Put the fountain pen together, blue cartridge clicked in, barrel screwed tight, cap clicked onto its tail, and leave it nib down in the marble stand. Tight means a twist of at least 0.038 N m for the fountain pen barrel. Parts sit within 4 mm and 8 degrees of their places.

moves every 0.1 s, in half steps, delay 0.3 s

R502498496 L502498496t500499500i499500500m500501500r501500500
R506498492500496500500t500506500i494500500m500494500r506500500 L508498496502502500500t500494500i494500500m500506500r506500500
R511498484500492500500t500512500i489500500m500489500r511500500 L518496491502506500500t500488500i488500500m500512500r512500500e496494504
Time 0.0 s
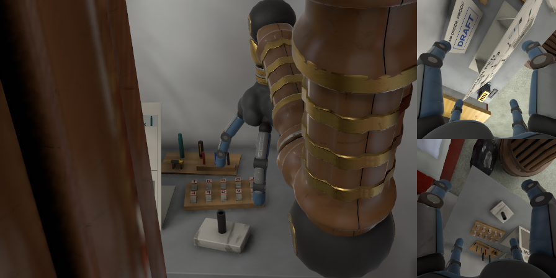C526 R525616448500600500407500536195t500390679i609500679m500609679r391500679e530578348 L401587511500600500593500464195t500610679i610500679m500390679r390500679e363552421

R521500471502484500500t500511500i489500500m500489500r511500500 L537496485504512500500t500489500i488500500m500512500r512500500e486488504
R530500457502476500500t500509500i489500500m500489500r511500500 L559496480508518500500t500491500i489500500m500511500r511500500e478482507
R538500449502470498500t500506500i489500500m500489500r511500500 L577498473510524500500t500494500i489500500m500511500r511500500e472474511
R542498446502468498500t500505500i489500500m500489500r511500500 L587496471510528500500t500495500i489500500m500511500r511500500e467460521
R542500446502468498500t500505500i489500500m500489500r511500500 L593498469510528498500t500495500i489500500m500511500r511500500e465450529
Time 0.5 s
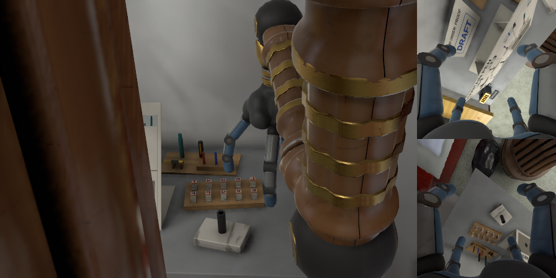C526 R528616444500600501404500527176t500402679i598500679m500598679r402500679e530579345 L407587510500600502591501458175t500598679i597500679m500403679r403500679e362551421

R542500446502470498500t500507500i489500500m500489500r511500500 L593498469512530498500t500493500i489500500m500511500r511500500e481460529
R540500447502470498500t500508500i489500500m500489500r511500500 L593498471512530498500t500492500i489500500m500511500r511500500e507484522
R540500445500468498500t500508500i489500500m500489500r511500500 L595498471510530498500t500491500i488500500m500512500r512500500e525500519
R540500447500468498500t500508500i489500500m500489500r511500500 L595498469510530498500t500491500i488500500m500512500r512500500e531504519
R540500449502470498500t500509500i489500500m500489500r511500500 L595498469512530498500t500491500i488500500m500512500r512500500e531504519
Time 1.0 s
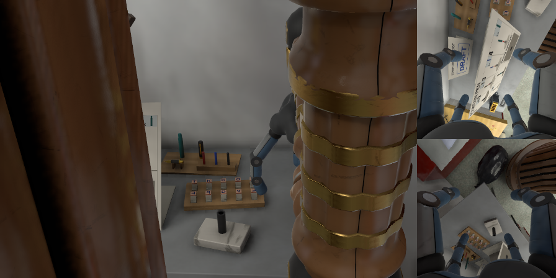C526 R539616430501600503400501497150t500412679i581500679m500581679r419500679e526582332 L431587503501599513577507436149t500588679i581500679m500419679r419500679e354542426

R532498457502476498500t500509500i488500500m500488500r512500500 L589498471512528498500t500491500i488500500m500512500r512500500e531502519
R523498467500484498500t500509500i488500500m500488500r512500500 L579498473510526498500t500491500i488500500m500512500r512500500e531500519
R511500482500490498500t500509500i488500500m500488500r512500500 L559498480508520498500t500490500i488500500m500512500r512500500e525498515
Rt500511500i487500500m500487500r513500500 L540500487504514498500t500488500i488500500m500512500r512500500
Rt500512500i487500500m500487500r513500500 L520498491502506500500t500488500i487500500m500513500r513500500
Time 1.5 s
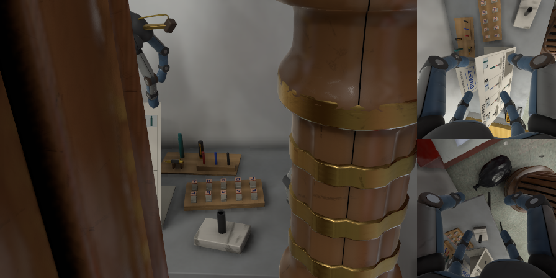C526 R549615417501600505405502470120t500425679i565500679m500565679r435500679e521583320 L456587496507597522557514419118t500574679i563500679m500437679r437500679e361542431

Rt500512500i487500500m500487500r513500500 Lt500488500i487500500m500513500r513500500
Rt500513500i487500500m500487500r513500500 Lt500487500i487500500m500513500r513500500
Rt500513499i487500499m500487499r513500499 Lt500487500i488500500m500512500r512500500
Rt500513499i487500499m500487499r513500499 Lt500487500i494500500m500506500r506500500
Rt500513500i487500500m500487500r513500500 Lt500487500i495500500m500505500r505500500
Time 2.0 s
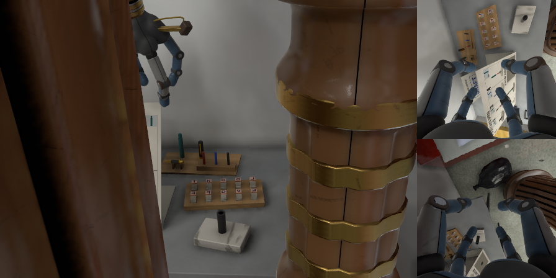C526 R550616416501600505406503467084t500443679i546500679m500546679r454500679e521583319 L464587494509597524550517415082t500556679i545500679m500455679r455500679e365542433

Rt500512500i488500500m500488500r512500500 Lt500496499i493500498m500507498r507500498
R502498496t500511500i488500500m500488500r512500500 L504498496t500487494i478500490m500522490r522500490
R502498494t500512500i494500500m500494500r506500500 Lt500496500i499500500m500501500r500500499
Rt500512500i495500500m500495500r505500500 L502496496t500491498i492500497m500508497r508500497
Rt500511500 Lt500505503i511500505m500488505r489500505
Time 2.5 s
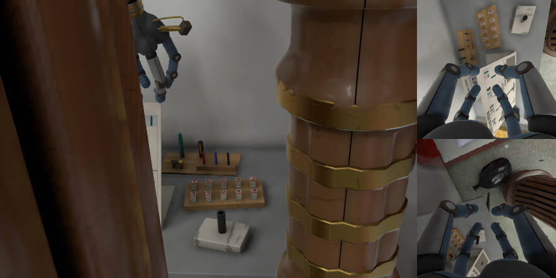C526 R550616416501600505406503467045t500463679i528500679m500528679r472500679e521583319 L464587494509597524550516415053t500539679i533500678m500467678r467500678e365542433

Rt500507496i485500493m500485493r514500493 L500498496t500500501i503500501m500497501r497500501
Rt500502500i499500500m500499500r501500500 Lt500503502i509500503m500491503r492500503 B501501500
Rt500504498i493500497m500493497r507500497 B504506502
Rt500511495i487500492m500487492r513500492 Li504500501 B511514505
Rt500501501i504500502m500504502r496500502 Lr498500501 B519523508
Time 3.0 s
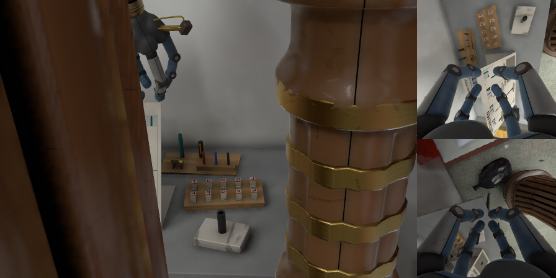C526 R550615415501600505406503467018t500479677i516500677m500516677r484500676e520583319 L464586493509597524550516415046t500534678i530500678m500469678r470500677e365542433

Rt500497503 B526532511
B531539513
B535545515
B538548517
Ri501500500m500501500 B539550518
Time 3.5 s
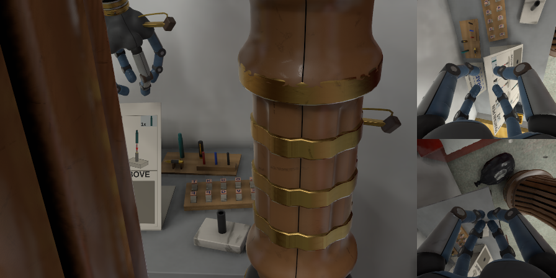C526 R540616430501600506406503465018t500480678i518500678m500518678r482500678e514583331 L452586506508597525552517416050t500535679i535500679m500465679r466500679e357542442

B539550517
B538548516
B535544515
B530539514
B525532511
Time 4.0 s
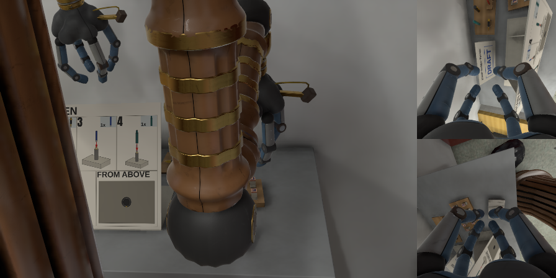C526 R514615465501600505409503459022t500479679i521500679m500521679r480500679e496583362 L421587534507597525557516420050t500535679i535500679m500465679r466500679e331542463

B519523508
B511514505
B504505503
hold
hold
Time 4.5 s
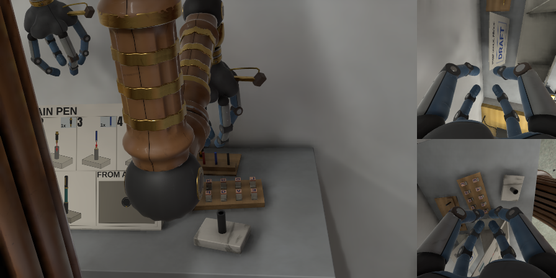C526 R495615487501600505411503455022t500479679i521500679m500521679r479500679e480583385 L400587552506597525561516422050t500535679i535500679m500465679r466500679e312542478

hold
R498500504
hold
hold
hold
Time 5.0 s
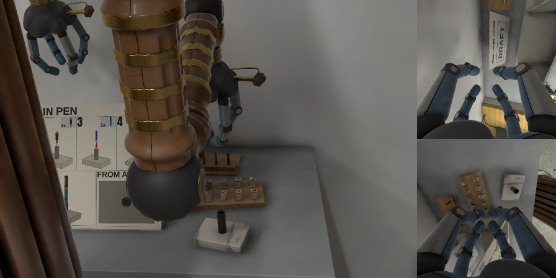C526 R496615486500600506411503455022t500479679i521500679m500521679r479500679e479583387 L400586552506597525561517422050t500535679i535500679m500465679r466500679e310542479

hold
hold
R502502502 L513502495
R499508508500498500500 L525508494498500502500
R498516516498496500500 L547518493494502501500
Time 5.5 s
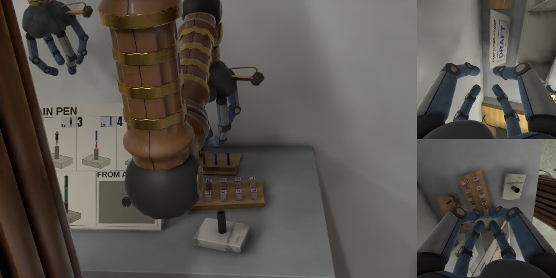C526 R495615487501600505411503455022t500479679i521500679m500521679r479500679e479583387 L399586552506597525561516422050t500535679i535500679m500465679r466500679e310542479

R497524526498494500500 L569526489492502501500e555502534
R496530536498494500500 L592534485492502503500e572502542
R496538540498492502500 L606540483490502503500e586502545
R496540544498492502500 L613542479490504503500e596502542
R494538544498492502500 L613542479490504503500e599498538
